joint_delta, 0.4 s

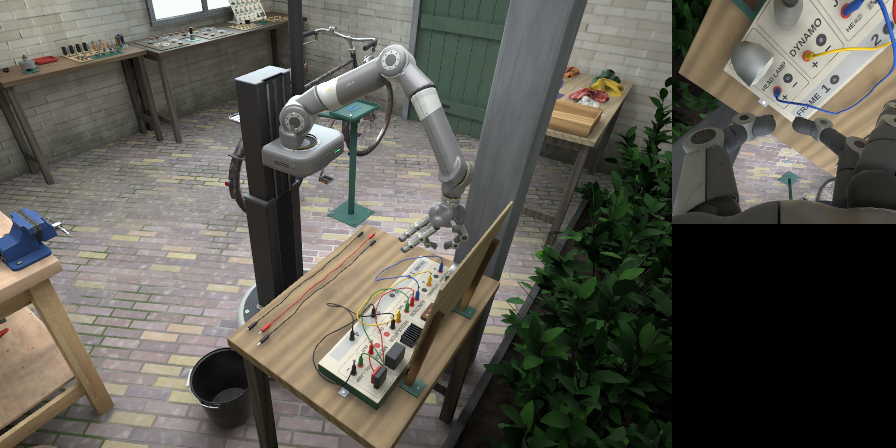R joints -23 54 -37 91 22 56 104, 661 -42 127, 0 -5 -100, -83 -56 3, 20, tips 0 -23 158, 30 125 157, 0 21 160, -30 125 157. Torso joints 890. Base. Camera 973 -1177 1039, -43 68 -59, 84 54 1

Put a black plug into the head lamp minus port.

R511456443598495445499502t500499500i500500500m500501500r500500500 B500500500
